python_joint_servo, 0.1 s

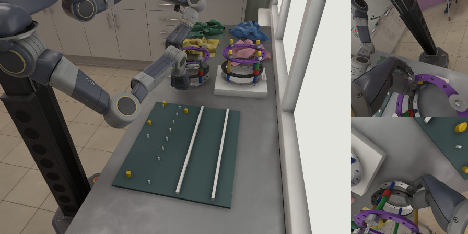R joints -4 54 -63 67 61 -64 154, 494 211 52, 12 94 -31, -4 -31 -95, 0, tips 14 39 123, 23 53 125, 6 52 126, -10 43 56, -22 42 51. L joints 48 95 -101 72 131 -97 -115, 442 246 136, 1 0 -100, 74 67 1, 18, tips 23 -29 124, 23 -64 126, 5 -60 124, -10 -43 55, -22 -42 51. Torso joints 650. Base. Camera 548 -823 641, -9 78 -62, 100 8 -4
right.servo_j([-0.071, 0.937, -1.097, 1.164, 1.062, -1.114, 2.680])
right.gripper.move(0.000)
right.move_thumb(0.014, 0.039, 0.123)
right.move_index(0.023, 0.053, 0.125)
right.move_middle(0.006, 0.052, 0.126)
right.move_ring(-0.010, 0.043, 0.056)
right.move_little(-0.022, 0.042, 0.051)
left.servo_j([0.831, 1.657, -1.763, 1.255, 2.289, -1.690, -2.014])
left.gripper.move(0.018)
left.move_thumb(0.023, -0.029, 0.124)
left.move_index(0.023, -0.064, 0.126)
left.move_middle(0.005, -0.060, 0.124)
left.move_ring(-0.010, -0.043, 0.055)
left.move_little(-0.022, -0.042, 0.051)
torso.move(0.650)
base.move(0.000, 0.000, 0.000)

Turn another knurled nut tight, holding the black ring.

right.servo_j([-0.072, 0.941, -1.096, 1.160, 1.065, -1.118, 2.677])
right.move_thumb(0.016, 0.064, 0.112)
right.move_index(0.022, 0.045, 0.122)
right.move_middle(0.004, 0.028, 0.107)
left.servo_j([0.831, 1.654, -1.764, 1.254, 2.287, -1.689, -2.014])
left.gripper.move(0.025)
left.move_thumb(0.020, -0.025, 0.124)
left.move_index(0.023, -0.069, 0.126)
left.move_middle(0.006, -0.066, 0.124)
left.move_ring(-0.010, -0.043, 0.056)
left.move_little(-0.021, -0.041, 0.051)
